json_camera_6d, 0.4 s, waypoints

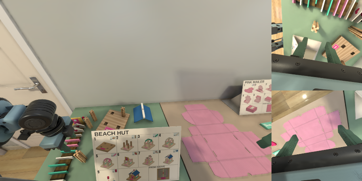R 489 183 301, 1 78 62, -100 -5 8, 110. L -298 236 412, 0 78 62, -12 -62 78, 49. Base. Head 5 38. Camera 662, 0 -79 -61
{"right": {"position": [0.489, 0.183, 0.301], "rotation": [-0.095, 0.619, -0.779, -0.995, -0.055, 0.078], "gripper": 0.110}, "left": {"position": [-0.298, 0.236, 0.412], "rotation": [-0.993, 0.073, -0.091, -0.117, -0.620, 0.776], "gripper": 0.049}, "base": [0.000, 0.000, 0.000], "head": [0.088, 0.663]}

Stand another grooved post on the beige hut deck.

{"right": {"position": [0.489, 0.183, 0.301], "rotation": [-0.095, 0.618, -0.780, -0.995, -0.054, 0.079], "gripper": 0.110}, "left": {"position": [-0.303, 0.313, 0.460], "rotation": [-0.994, -0.065, 0.082, 0.105, -0.610, 0.786], "gripper": 0.049}, "base": [0.000, 0.000, 0.000], "head": [0.088, 0.663]}
